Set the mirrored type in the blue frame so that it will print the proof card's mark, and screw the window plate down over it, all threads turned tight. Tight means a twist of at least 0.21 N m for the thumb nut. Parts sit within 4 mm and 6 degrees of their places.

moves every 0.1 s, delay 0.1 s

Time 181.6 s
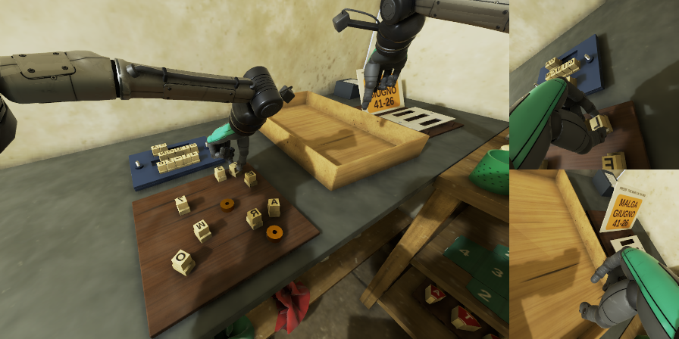C536 R570539380501600498546501589020t516522624i515571626m507543574r490541566l478539560e574508276 L484570355500600500573500432006t515469624i516440625m506457572r490460564l479460557e436506285 E503514

L500478500m500500497l500500498
L500476499t502481494m500500497r500500497l500500498
L495478502
L489484506500502500500m500500497r500499497l500499498
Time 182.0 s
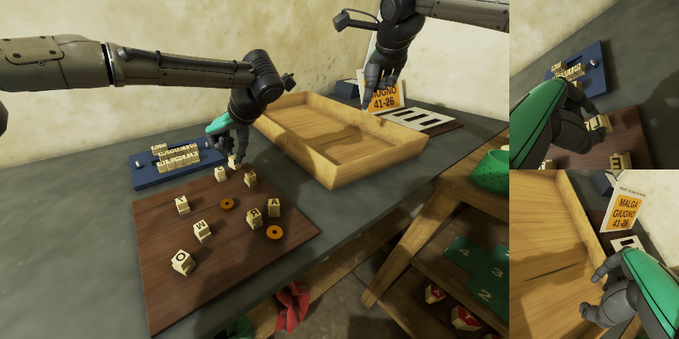C536 R570539380501600498546501589020t516522624i515571626m507543574r490541566l478539560e574508276 L484563355500600500573500432005t515469624i516440625m506456568r490460561l479460555e436504284 E503514

L480490511500503500500
L472493516500505500500m500500497r500499498l500499498
L463495521500506500500
L456497525500507500500m500499498r500499498l500499498
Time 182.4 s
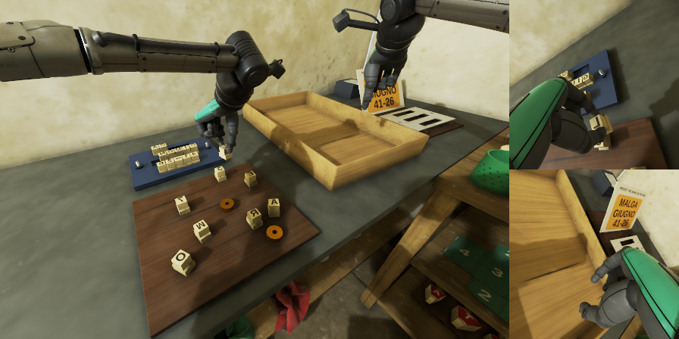C536 R570539380501600498546501589020t516522624i515571626m507543574r490541566l478539560e574508276 L477558359500600500571500429005t515469624i516440625m506456565r490459558l478459553e432503283 E503514

L449499529501508500500e474506497
L445500531501508500500e477507498
L445500531500508500500m500499499r500498499e480510498
L449502529500508500500e484513501
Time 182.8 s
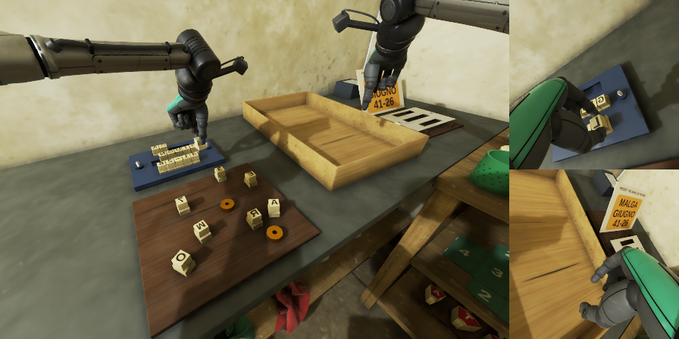C536 R570540380501600498546501589020t516522624i515571626m507543574r490541566l478539560e574508276 L458558371500600500563500422006t515469624i516440625m506455563r490458556l478458551e422506282 E503514

L455503526501508500500e488511501
L462504522501506500500
L471507516501505500500
L481509511
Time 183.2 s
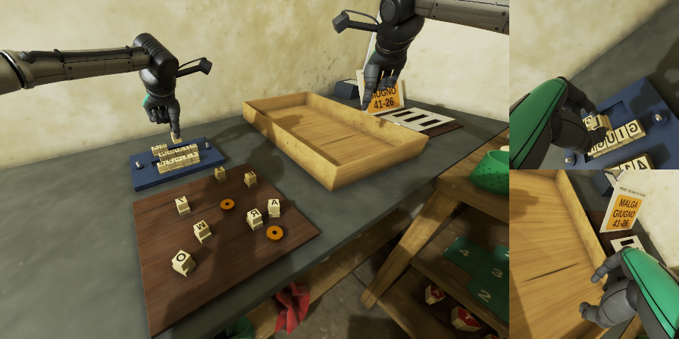C536 R570540380501600498546501589020t516522624i515571626m507543574r490541566l478539560e574508276 L439559382500600500554499416006t515469624i516440625m506455563r490457555l478458551e417510282 E503514

L489508506501502500500
L495504503
hold
hold
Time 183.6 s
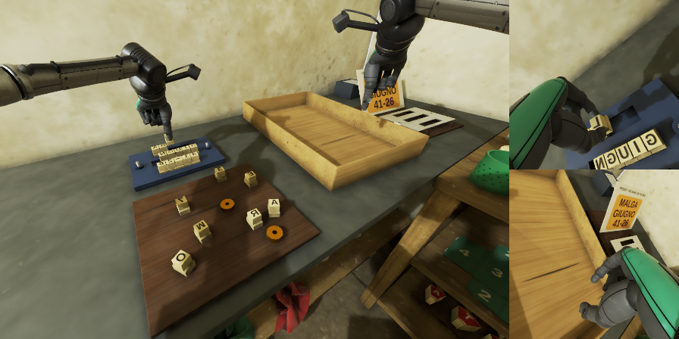C536 R570540380501600498546501589020t516522624i515571626m507543574r490541566l478539560e574508276 L434562385501600500551500414006t515469624i516440625m506455563r490457555l478458551e416513283 E503514

hold
L501501500500498503500
L502502501500497504500
L502507501500497503500
